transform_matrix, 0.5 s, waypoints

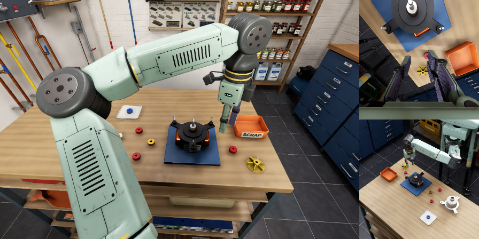R 571 -230 147, 0 -1 -100, 71 -71 1, 37. Base. Camera 239 -17 474, 75 -16 -65, -21 -98 0
matrix: 0.706 0.709 0.001 0.571 0.709 -0.706 -0.008 -0.230 -0.005 0.007 -1.000 0.147; gripper: 0.037
base: 0.000 0.000 0.000

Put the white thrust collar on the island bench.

matrix: 0.705 0.709 0.002 0.628 0.709 -0.705 -0.002 -0.152 0.000 0.003 -1.000 0.164; gripper: 0.036
